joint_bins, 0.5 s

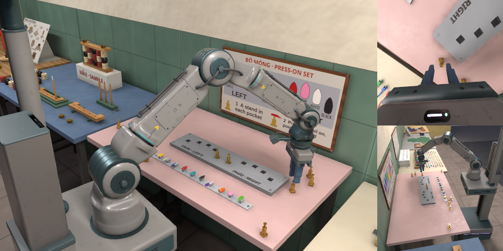R joints 7 46 -17 83 15 54 6, 625 -183 889, 0 0 -100, 56 83 0, 30. Torso joints 500. Base. Camera -279 -731 1581, 56 69 -45, 78 -63 1

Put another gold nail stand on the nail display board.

130 134 132 129 127 120 119 70 128 128 128 128
